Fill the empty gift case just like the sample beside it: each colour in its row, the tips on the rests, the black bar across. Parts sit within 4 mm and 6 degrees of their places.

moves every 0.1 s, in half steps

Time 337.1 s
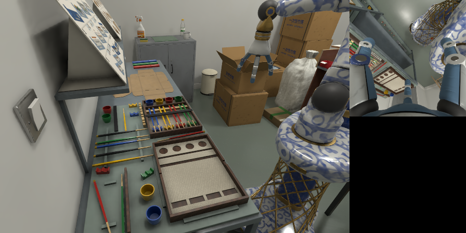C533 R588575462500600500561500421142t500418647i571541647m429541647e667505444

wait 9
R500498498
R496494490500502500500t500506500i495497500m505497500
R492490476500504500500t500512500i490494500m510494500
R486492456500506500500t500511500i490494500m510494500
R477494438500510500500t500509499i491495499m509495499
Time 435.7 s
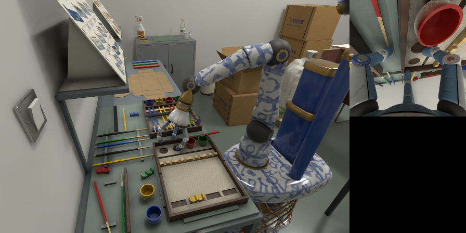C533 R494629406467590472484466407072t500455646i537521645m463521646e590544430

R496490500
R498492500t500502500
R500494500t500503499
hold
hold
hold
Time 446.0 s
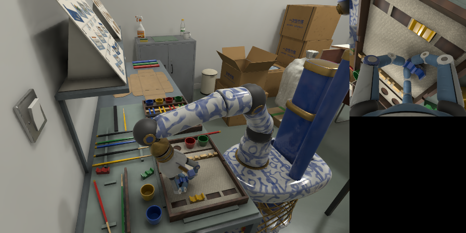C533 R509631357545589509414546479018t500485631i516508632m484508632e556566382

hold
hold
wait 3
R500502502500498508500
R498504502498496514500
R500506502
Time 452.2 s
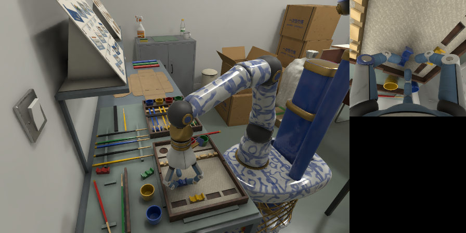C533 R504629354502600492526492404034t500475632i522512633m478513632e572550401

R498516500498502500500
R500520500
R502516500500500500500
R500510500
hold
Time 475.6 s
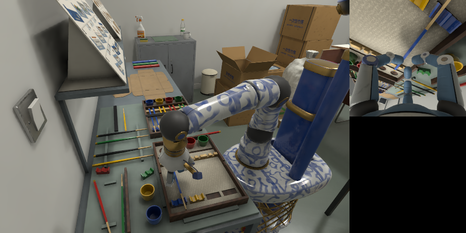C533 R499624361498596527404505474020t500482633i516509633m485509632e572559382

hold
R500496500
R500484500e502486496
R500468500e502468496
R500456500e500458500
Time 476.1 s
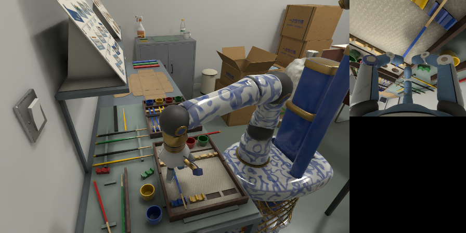C533 R499619361498596527404505474020t500482633i516509633m485509632e572556381

R500448500e500458502
R500452500e500460500
R500458500e500460500
R500462500e500460500
R500462500e500460500
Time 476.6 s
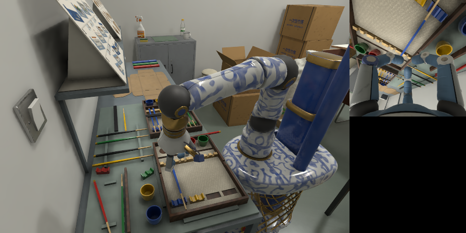C533 R499607361498596527404505474020t500482633i516509633m485509632e572545381

R500464500e500460500
R500470502e502460498
R500484502e502474498
hold
hold
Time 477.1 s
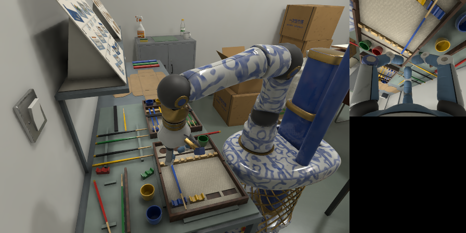C533 R498602361498596527404505474020t500482633i516509633m485509632e572537381

hold
hold
R492496496498500500500t500499500m499500501
R480496494496500500500
R460506490492500500500
R442522484488500500500
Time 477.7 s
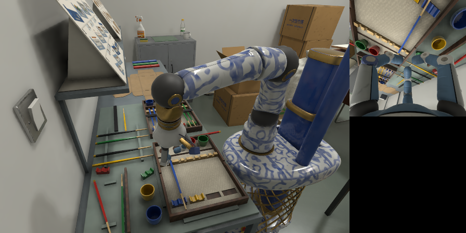C533 R494602359498597524404505474021t500481633i516509633m484509633e568539380

R422540477486500500500
R408552473482500500500
R400562473480500500500
R398566473478500500500
R414566477480500500500
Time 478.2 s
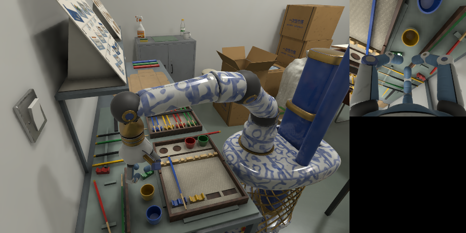C533 R469617351500600509404502474021t500481633i516509633m484509633e544557378

R434560483484500500500
R458548488490500502500
R474538492494500502500
R488524494
R496514500
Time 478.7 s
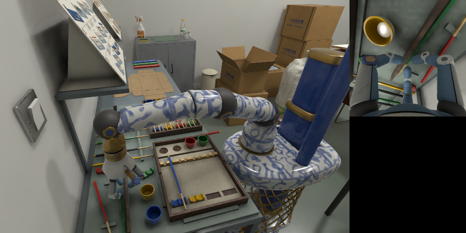C533 R459630348500600501404500473021t500481633i516509633m484509633e533569380

R500506500
hold
hold
hold
hold
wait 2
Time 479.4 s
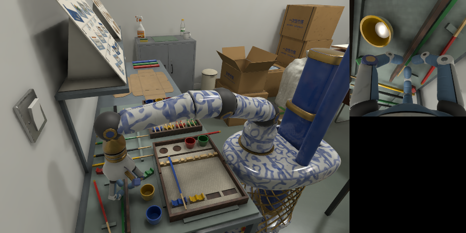C533 R459630348500600501404500473021t500481633i516509633m484509633e534568379

R502504502498500500500
R504508502
R502512500
R500514500
R500512500
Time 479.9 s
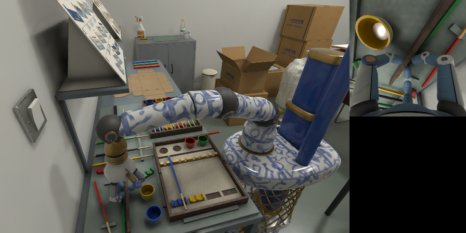C533 R459633348500600500404500473021t500481633i516509633m484509633e534568379

R502508500
hold
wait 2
Rt500506500i495498500m505497500
hold
Ri495497500
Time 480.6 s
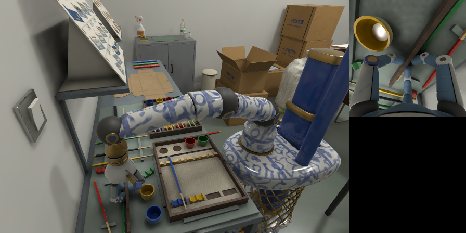C533 R459634348500600500404500473014t500485633i513508633m487507633e535568379

Rt500500499i498499499m502499499
Rt500503497i496497496m504497496
Rt500506496i493495494m508495494
Rt500508495i491494493m510494493
Ri493495495m507495495
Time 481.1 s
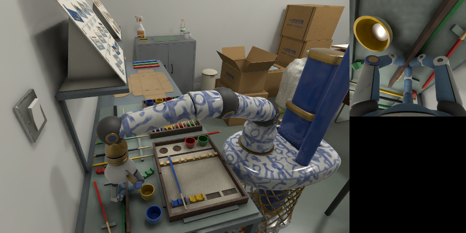C533 R459634348500600500404500473007t500486632i508506630m492506630e535568379

Rt500509495i495494496m505494496
hold
Rm505493496
Ri495493496
hold
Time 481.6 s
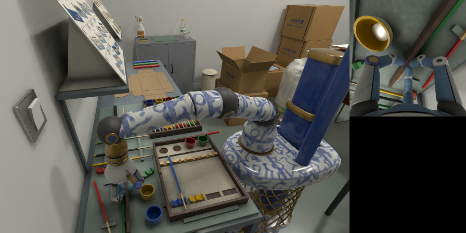C533 R459634348500600500404500473006t500486632i507506631m493506631e535568379

R500492500
R500480500i496493495m504492495
R504468506500496498500
R512456514500488498500
R524452524500476500500i497493496m503492496
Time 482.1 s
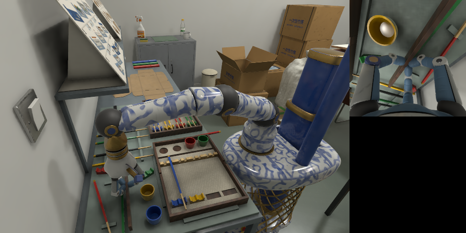C533 R460628349500600500405500469006t500486633i507506631m493506631e535565380

R538456536502464500500e548436506
R552462548504450500500
R564472559506438500500
R573482567508432498500
R575492569508428498500i498492496m502492496
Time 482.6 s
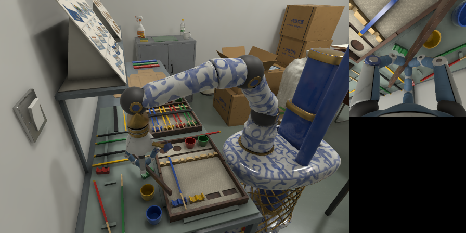C533 R473619362499600502426501432006t500486633i507506631m493506631e552543386

R575498569510426496500
R577504571510428496500
R575510567510430496500
R571512565510432494500t500509493i499492497m501492497
R560514558510438494500
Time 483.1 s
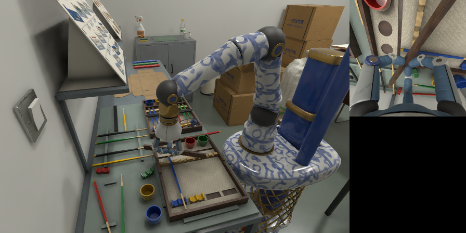C533 R495620383497599510491509401006t500486633i507506631m493506631e568528401

R550516550510450494500
R538516538508462496500
R526516526506474496500
R516514516504484496500
R508510508502492498500
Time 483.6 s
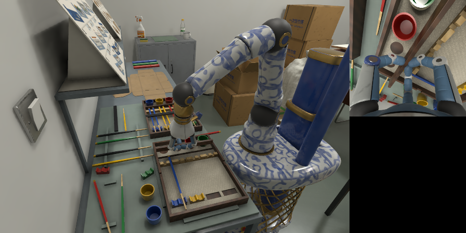C533 R504625392496599515525515404006t500486632i507505631m493505631e574525408

R504506504
hold
R500500500500500500500
Rt500511493i499492497
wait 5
R502506492
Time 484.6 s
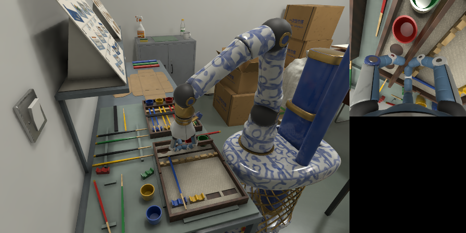C533 R504626393496599515526515405006t500486633i507506631m493505631e574525408

R504514486498502500500
R504520490
R502520498
R500518500
R500514500
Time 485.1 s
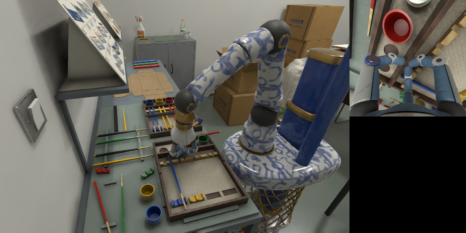C533 R505630391496599514525515404006t500486633i507506631m493505631e573526406

R500510500t500511492
R500506500
hold
R502500498498500498500
R500500500490500496500
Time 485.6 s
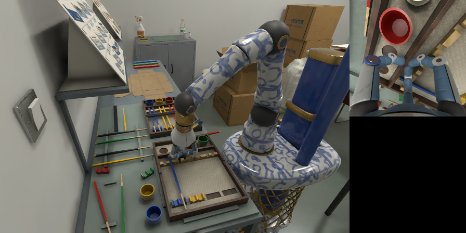C533 R505632391497599513525514404006t500486633i507505631m493505631e572526406

R498502502482500496500
R500502504478500496500
R500502504478500494500
hold
R500502502496500500500
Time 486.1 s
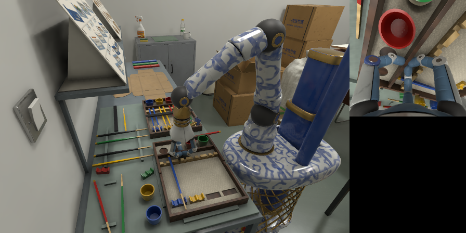C533 R505633391501600497525497403006t500486632i507505631m493505631e571526410

R500502500
hold
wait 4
Rt500506496i499496499m500497499
Rt500500499i499500500m501500500
Rt500499500i501500500m499500500
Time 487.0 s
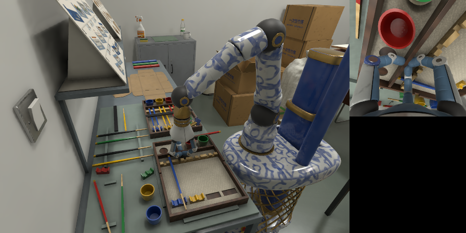C533 R505633391500600497525497403006t500485632i507505631m493506631e571526410

Rt500498500i502501500m498501500
Rt500498500i503501500m497501500
Rt500497500i503502500m497502500
Rt500496500i504502500m496502500
Rt500497500i504502500m496502500
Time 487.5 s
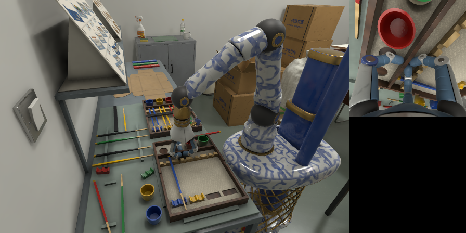C533 R505633391500600497525497403014t500481632i511507631m489507631e571526410

Rt500501500i504502501m496502501
Rt500502500i504501501m496501501
hold
hold
R500494500
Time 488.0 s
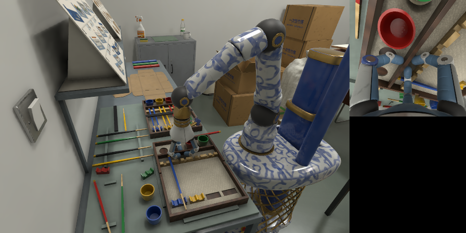C533 R505633391500600497525497403020t500482632i515509632m485509632e571526410

R500488500
R500480500
R500478500500500498500
R500486502
hold
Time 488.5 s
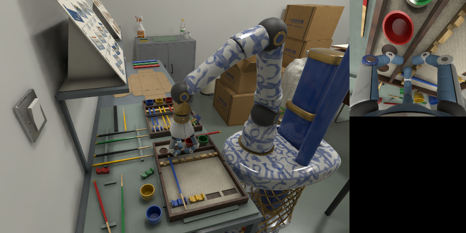C533 R505629391501600497525497403020t500482632i516509632m484509632e572525411

hold
hold
R494490488500502500500t500494500i505503500m495503500
R486482476500504500500t500488501i510506500m490506500
R476484458502506500500t500486502i512507502m488507502e488510470
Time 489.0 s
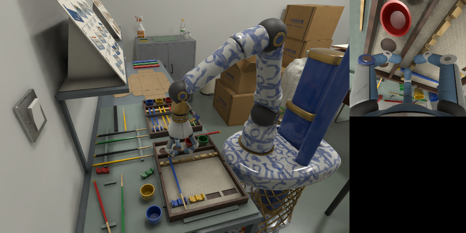C533 R503626388501600497523497403034t500474633i521512632m479512632e572525410

R461486438502510502500
R447488416502514502500
R437492403502518500500
R433496395500518500500
R433500397500518502500
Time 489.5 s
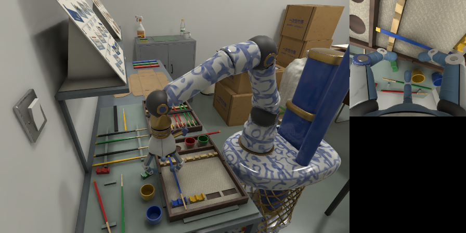C533 R487624363501600499509499400049t500467634i528516634m472516634e560535394

R443504410500516502500
R453506426500512502500
R466508448500508502500
R478512466498506502500
R488510480498504502500
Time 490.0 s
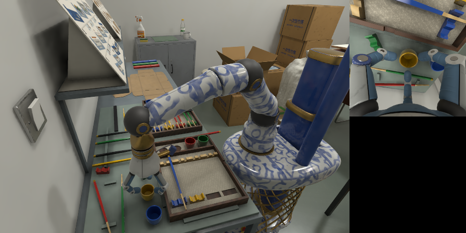C533 R478626347500600500500500400049t500467635i528516634m472516634e550548383

R494508492
hold
hold
R500500500
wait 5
R500504500
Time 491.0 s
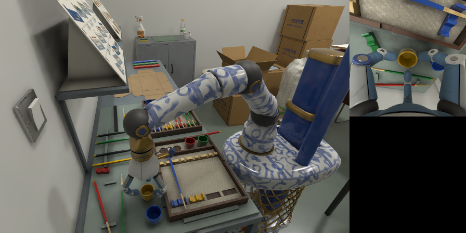C533 R477627346500600500499500400049t500467635i528516634m472516634e549549382

R500510500
R500516500
R500518500
R500514500
R500508500
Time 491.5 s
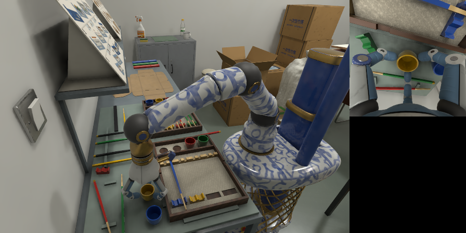C533 R477631346500600500499500400049t500467635i528516634m472516634e548550382

Re504502494
hold
hold
Rt500503498i498499498m502499498
Rt500506498i496498498m504498498
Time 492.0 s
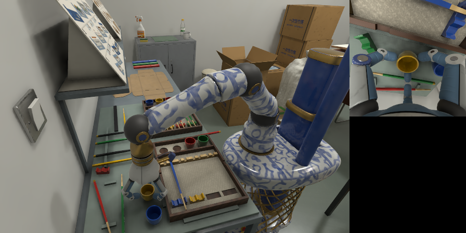C533 R477631346500600500499500400047t500468634i527516633m473516633e549550381

hold
Rt500503500i496497500m505497500
Rt500496501i500499500m501499500
Rt500498500i497498499m502499499
Rt500502499i495497497m504497497
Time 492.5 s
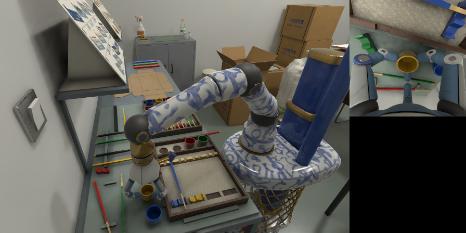C533 R477631346500600500499500400043t500469633i525514633m476514633e549550381

Rt500505498i492496496m507496496
hold
Rt500506497i491495497m509496497
hold
Ri492496497
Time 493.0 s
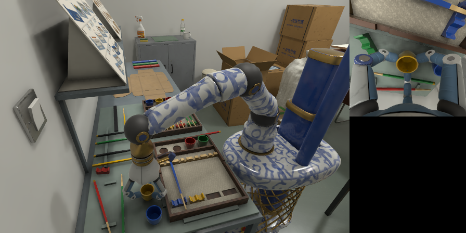C533 R477631346500600500499500400040t500470633i524513632m477513632e549550381

Rt500505498i493496497m507497497
R500498502t500504498i494497497m506497498
R500488502
R502476504
R506470514
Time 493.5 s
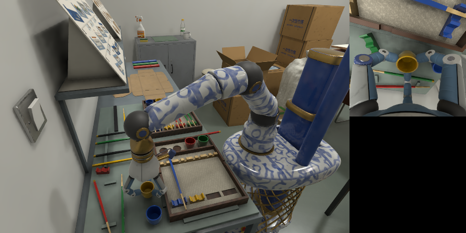C533 R478628347500600500499500400040t500470633i524513633m476513633e549549382

R512468530500504500500
R520466550500506500500
R529468570502508498500
R537474590502510498500
R543480602502510500500i493496496m508496496
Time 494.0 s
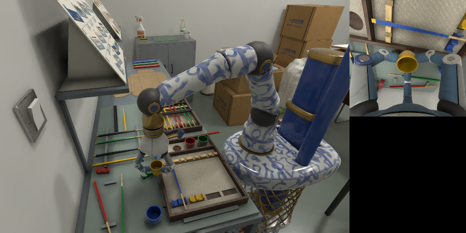C533 R485620365500600500492500400040t500470633i524513633m476513633e557538391

R547486608502512498500t500505498i492496496m509496496
R549494610504512498500
R547504604504512498500
R543510596504510498500
R535520580504508498500
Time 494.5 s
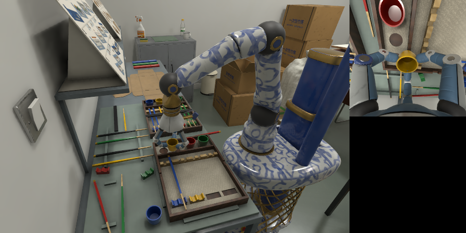C533 R497621393500600501482501402040t500470633i524513632m477513632e569527407

R528524560502506498500
R518524538502504498500
R510524522
R504518508502502500500t500503499i494497498m506497497e498504490
R502510502
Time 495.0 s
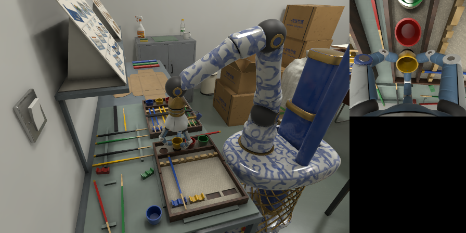C533 R500627401501600503479503402040t500470633i524513633m477513633e571526409

R500506500
Ri494497497
hold
R500498500
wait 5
R500502500498500500500
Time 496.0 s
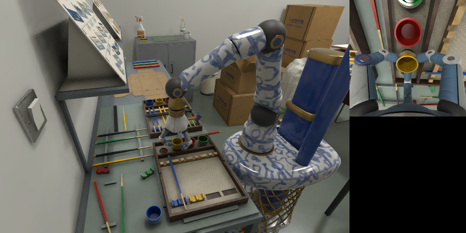C533 R500627401501600503479503402040t500470633i524513633m477513633e571526409

R500506502
R500510502
R500510500
R500508498
R500504500
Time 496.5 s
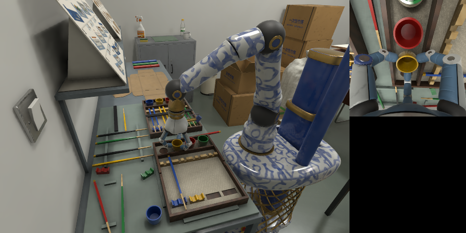C533 R500630401501600502479502402040t500470633i524513633m477513633e570526408

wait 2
R500500500
hold
Rt500503499i495497498m505498498
Rt500501499i498499499m502499499
Rt500499500i501500500m499500500
Rt500499500i501501500m499501500
Rt500498500i502501500m498501500
Rt500497500i502501500m498501500
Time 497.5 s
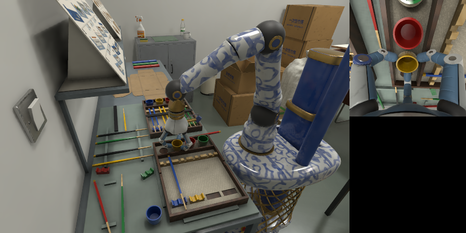C533 R500630401501600502479502402044t500468633i526514633m475514633e570526408

Rt500495502i503502500m497502500
hold
Rt500495503
hold
Rt500495502
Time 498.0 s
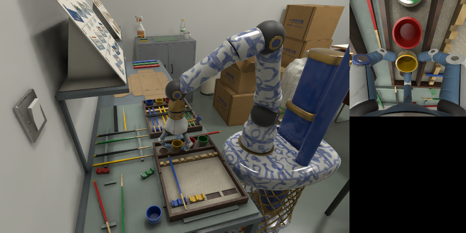C533 R500630400501600502479502402049t500467634i528516633m472516633e570526408

Rt500494502
hold
Rt500492503i502501503m497501503
R500498504t500494501m497502503
R498494506i502502503
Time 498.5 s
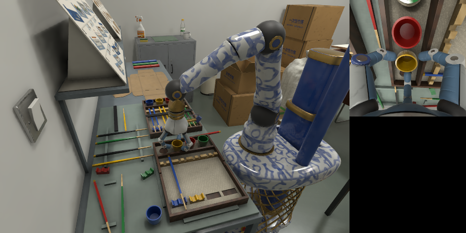C533 R500629400501600502479502402052t500466634i529516635m470517635e570526408

R498488506t500496499
R500484502t500499498m500500501
R502482500t500503499
R500482500t500503502
R500488500t500502503
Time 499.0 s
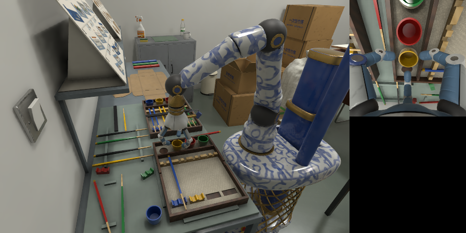C533 R500625401501600502479502402055t500465634i531518636m470517636e572526410

hold
hold
hold
R492490496498500502500t500506497i495497496m505498496
R482482492498496506500t500511497i490494496m510495496
R466482486496490510500t500511497i490494497m510494497
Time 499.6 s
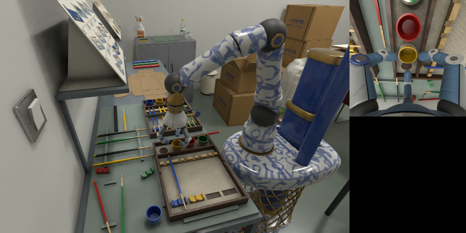C533 R498623400499600501480501402045t500470634i527515634m474515634e572525410

R448486476494486514500i491495499m508495499
R428494469492480520500i495497500
R412504461490474526500t500502500i496497500m505497500
R400516459490472528500t500506500i496498500m505497500
R396524459492472528500t500502499i498499498m502499498
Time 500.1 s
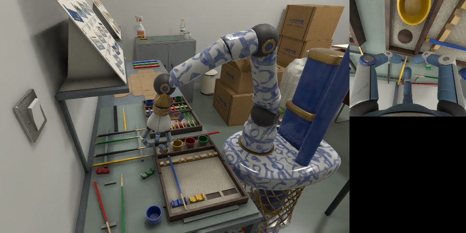C533 R477623391481598492501492400024t500479632i517510633m483510633e563529406

R400528465496472524500t500501500i498499500m502499500
R406530469498474520500m501500500
R420528477500480514500t500501500i497498499m503498499e444538482
R436524483500484510500t500502500i499500500m501500500e454534486
R454518488500488506500i499499499m501499499
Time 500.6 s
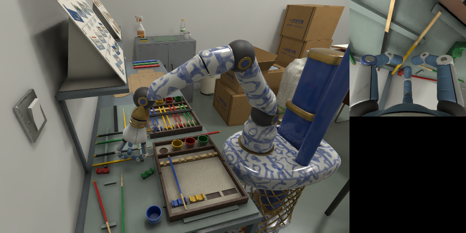C533 R453630382469594486524493403019t500481632i514508632m486508632e547540401

R468510492500492504500t500503499i496498498m503498498
R480506496t500500501i500500501m500500501
R488504496500498502500t500501500i501501501m499501501
Rt500500501
hold
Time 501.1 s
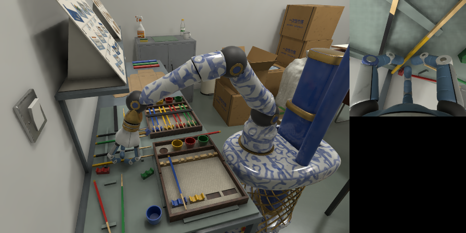C533 R448632381469594485528494404018t500482633i514508632m486508632e543543401

hold
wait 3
R500502502500502500500
R502506502
R502510502500502500500
R500510500
